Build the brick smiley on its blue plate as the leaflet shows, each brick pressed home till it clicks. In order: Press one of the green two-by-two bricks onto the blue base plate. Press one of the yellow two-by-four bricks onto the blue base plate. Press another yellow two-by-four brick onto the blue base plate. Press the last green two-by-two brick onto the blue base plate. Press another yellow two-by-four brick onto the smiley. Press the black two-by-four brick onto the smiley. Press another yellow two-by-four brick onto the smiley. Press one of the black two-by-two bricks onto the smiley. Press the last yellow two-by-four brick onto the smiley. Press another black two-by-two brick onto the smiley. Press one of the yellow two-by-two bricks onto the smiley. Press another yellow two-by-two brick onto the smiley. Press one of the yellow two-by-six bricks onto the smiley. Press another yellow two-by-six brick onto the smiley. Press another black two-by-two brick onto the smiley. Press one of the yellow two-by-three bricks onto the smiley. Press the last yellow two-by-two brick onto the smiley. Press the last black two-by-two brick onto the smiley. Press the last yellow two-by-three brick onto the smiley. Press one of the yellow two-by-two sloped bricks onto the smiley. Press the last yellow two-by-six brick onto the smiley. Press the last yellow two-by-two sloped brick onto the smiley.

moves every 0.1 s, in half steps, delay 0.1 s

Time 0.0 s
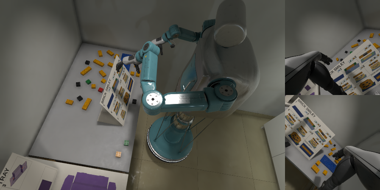C556 R546737504500600500401500510096t515488623i521606624m504606625e634713525 L501706429500600500599500490096t515512623i521394624m504394625e529670354

hold
R498500492500494500500t500506501i500494501m500494500 L501500483
R494502481500482500500t500511501i500489501m500488500 L502500458
R487506456500472500500t500511501i500488501m500488500 L499502429
R476508428500464500500t500512500i500488500m500488500 L499506408
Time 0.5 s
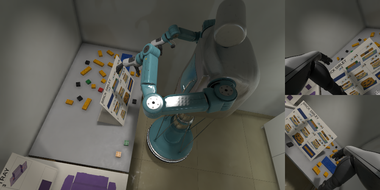C556 R545738501500600500400500502087t515496624i521597626m504598625e633713526 L501706423500600500599500490096t515512623i521394624m504394625e529670350

R468510407500462500500t500512500i500489500m500488500 L498512398
R465512398500462500500t500512500i500489500m500488500 L498516396e534502400
R464514394500462500500t500505500i500498500m500498500 L500518402e540498404
R463514392498462501500t501516499i500491499m500495499 L499522408499500498500
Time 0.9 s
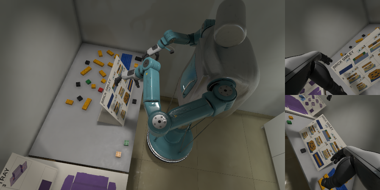C556 R538740482500600501403500475059t515510624i521583626m504584625e621716525 L500709402500600500599500490096t515512623i521394624m504394625e534672330

R463516392498464501500t500503500i500497500m500497500 L500522423
R463518392498466501500t500509499i500492499m500494499 L499520442
R463518392498468501500t499496500i500501500m500499500 L500514465
R463518392498468501500i500502500
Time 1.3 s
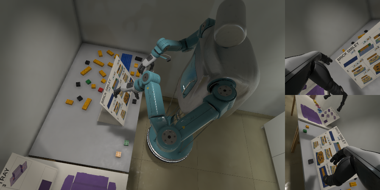C556 R530744459500600501413500451046t515518624i521577625m504580625e604722515 L500713388500600500599500489096t515512623i521394624m504394625e543672315

R464520394500466500500
R464520394500466500500
R464520394498466501500t500499500
R463522392498466501500
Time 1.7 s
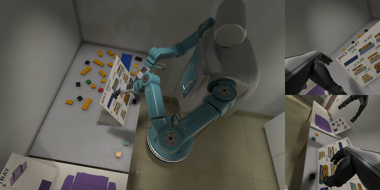C556 R522748436500600501428501431052t515514624i521580625m504581625e589724501 L500713387501600500599499489096t515512623i521394624m504394625e544672313

R463524392498466501500e432478441
R462526395498466501500e432470441
R463524400498466501500
R468524407498464501500
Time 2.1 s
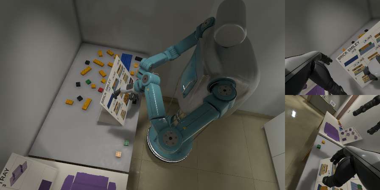C556 R515753413500600501447501415052t515514624i521580625m504581625e575720488 L500713387501600500599499490096t515512623i521394624m504394625e544672313

R476520428496468501500
R484514453496476501500
R491506478498486501500e479482486
hold
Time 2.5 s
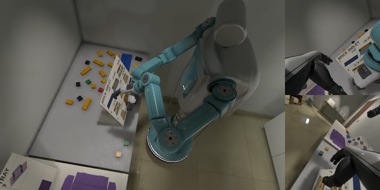C556 R510757400500600500466500406052t515514624i521580625m504581625e566714475 L500713387501600500599499490096t515512623i521394624m504394625e544672313

L500500500
hold
hold
B501501502
B504508512
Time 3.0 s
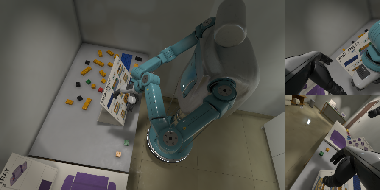C556 R510757400500600500467500405052t515514624i521580625m504581625e564712475 L500713387501600500599499489096t515512623i521394624m504394625e544672313

B509520529
B515531546
R497502490 B518538555
B518539556
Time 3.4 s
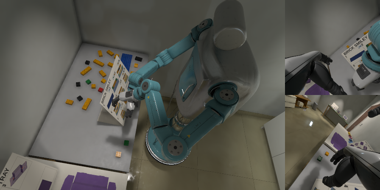C556 R507757384500600500475500403052t515514624i521580625m504581625e555712463 L499713370500600500600500498096t515512623i521394624m504394625e549672300

B515533548
B510522534
B504510515
hold
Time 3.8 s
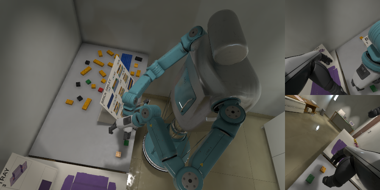C556 R506757353500600501490501401052t515514624i521580625m504581625e541712439 L499714338501600501599499512096t515512623i521394624m504394625e559672277

hold
hold
hold
hold
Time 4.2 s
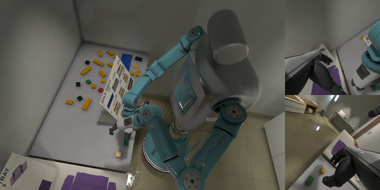C556 R506757353500600500490500401052t515514624i521580625m504581625e541712439 L500713339501600500599499513096t515512623i521394624m504394625e559672277

hold
hold
R500502500 L500504500
R500512500e500514500 L500514500e500532504
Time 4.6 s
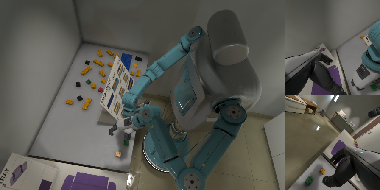C556 R506757353500600500490500400052t515514624i521580625m504581625e541712439 L500713338501600500599499513096t515512623i521394624m504394625e559672277

R500528500e500532500 L500528500e500560506
R500542500e500546500 L500540500e500576506
R500550498e500550498 L498550500e500580508
R500554500e500550500 L498554500e500578508
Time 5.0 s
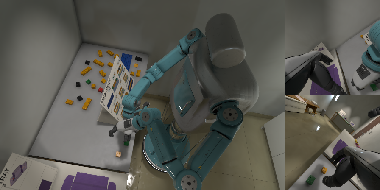C556 R506762353500600500490500400052t515514624i521580625m504581625e541718439 L500719338501600500599499513096t515512623i521394624m504394625e559683277

R500548500e498548500 L500548500e498568506
R500542500e496546500 L500542500e496562504
R500544500e496546500 L500544500e496564504
R498544500e496548502 L500544500e496562504
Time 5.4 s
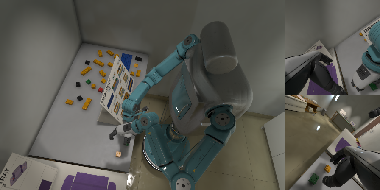C556 R506773353500600500490500400052t515514624i521580625m504581625e541728439 L499729338501600500599499513096t515512623i521394624m504394625e559698279

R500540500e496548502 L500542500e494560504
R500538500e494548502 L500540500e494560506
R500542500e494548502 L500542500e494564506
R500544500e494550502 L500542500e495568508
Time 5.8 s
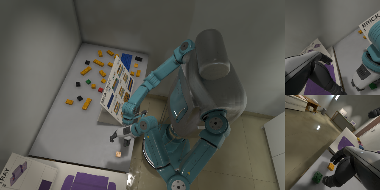C556 R506782353500600500490500400052t515514624i521580625m504581625e540739439 L499739338500600500599499513096t515512623i521394624m504394625e558711280

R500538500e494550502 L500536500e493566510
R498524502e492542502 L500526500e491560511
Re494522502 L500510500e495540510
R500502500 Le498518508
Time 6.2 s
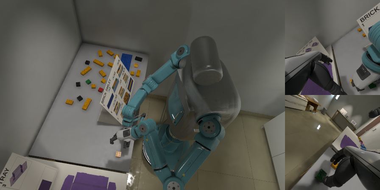C556 R506789353500600500490500400052t515514624i521580625m504581625e539749440 L499746338501600500599499513096t515512623i521394624m504394625e557725281

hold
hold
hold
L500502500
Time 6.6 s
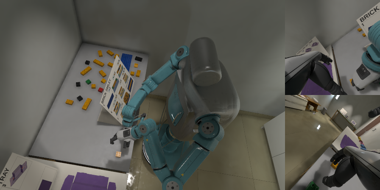C556 R506789353500600500490500400052t515514624i521580625m504581625e539749440 L499746338500600500599500513096t515512623i521394624m504394625e557727282

hold
R501500510
R504498536500502500500
R508498562500504500500
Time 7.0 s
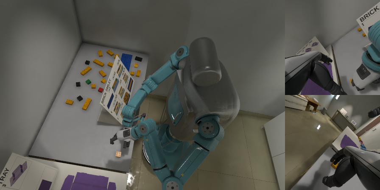C556 R506789353500600500490500400052t515514624i521580625m504581625e539750440 L499746338501600500599499513096t515512623i521394624m504394625e557727282

R511504577
R511512577500502498500
R508520560500502498500
R504520538
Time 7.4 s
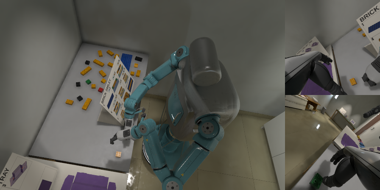C556 R508790368500600500488500401052t515514624i521580625m504581625e542753454 L499746338501600500599499513096t515512623i521394624m504394625e557727282

R503512516
R500504504500502500500
hold
hold
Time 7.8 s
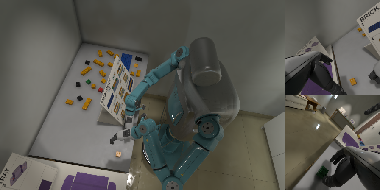C556 R508793373500600500487500401052t515514624i521580625m504581625e544754459 L499746338501600500599499513096t515512623i521394624m504394625e557727282

R502524500t500502500i500498500m500499500
R502546498t500505500i500495500m500496500
R502550498
R500536500t500505500i500495500m500496500
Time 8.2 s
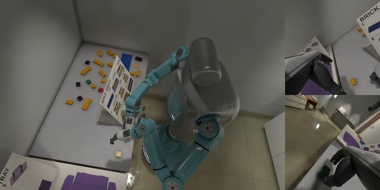C556 R509797373500600500486500401049t515515624i521578625m504579625e545755458 L499746338501600500599499513096t515512623i521394624m504394625e557727282

R500524500t500504500i500495500m500496500
R500512500i500495500m500496500
Rt500503500i500495500m500496500
Rt500504500i500495500m500496500
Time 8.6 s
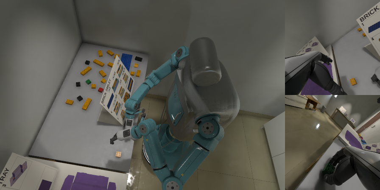C556 R509803373500600500487500401038t515520624i521572625m504574625e547756458 L499746338501600500599499513096t515512623i521394624m504394625e557727282

Ri500495500m500496500
Rt500504500i500495500m500496500
Rt500499500i501500500m500496500
Ri500501500m500496501
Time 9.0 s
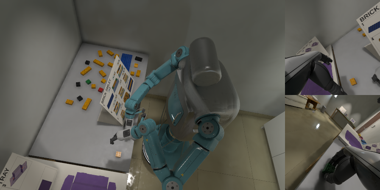C556 R509803373500600500487500401030t515523624i521567626m504569625e547756458 L499746338501600500599499513096t515512623i521394624m504394625e557727282

Rm500496501
Rt500504500i499497500m500501500
Rt501511498i500493498m500500498
Rt501517496i500490497m500498498
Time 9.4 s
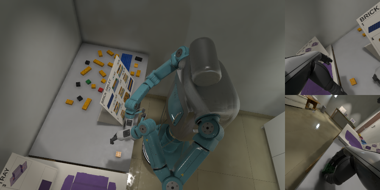C556 R509803373500600500487500401030t515522624i521568626m504566626e547756458 L499746338501600500599499513096t515512623i521394624m504394625e557727282

Rt501516496i500490497m500495498
Ri499489497
hold
Rm500495499
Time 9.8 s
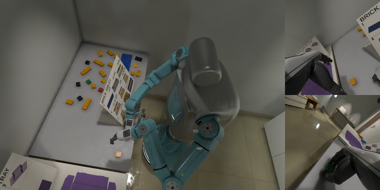C556 R509803373500600500486500401027t515525624i521566625m504567625e547756458 L499746338501600500599499513096t515512623i521394624m504394625e557727282

hold
hold
R498472500
R496442504502504500500
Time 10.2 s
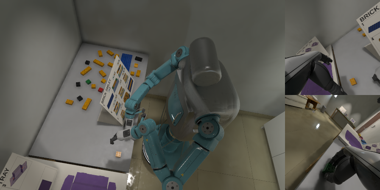C556 R509803373500600500486500401027t515525624i521566625m504567625e547756458 L499746338501600500599499513096t515512623i521394624m504394625e557727282

R494432526502514500500
R493436551500524500500
R493442577500530500500
R496448594500532500500
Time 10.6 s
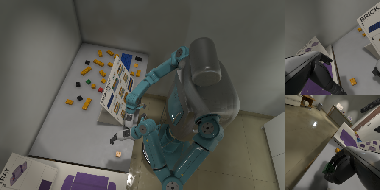C556 R507790378500600500477500403027t515525624i521566625m504567625e546755463 L499746338501600500599499513096t515512623i521394624m504394625e557727282

R496454602500530500500
R499460606500530498500
R503464608502530498500
R505468608502530500500
